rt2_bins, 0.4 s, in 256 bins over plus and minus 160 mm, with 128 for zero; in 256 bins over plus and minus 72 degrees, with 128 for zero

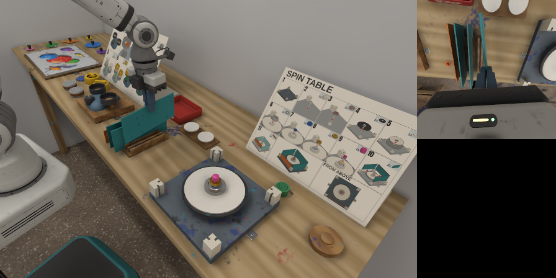R 419 -178 1016, -1 0 -100, -4 -100 0, 3. Base. Camera -61 -725 1443, 66 44 -61, 58 -81 4

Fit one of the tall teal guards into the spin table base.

0 136 83 138 129 128 156 255 128 128 128
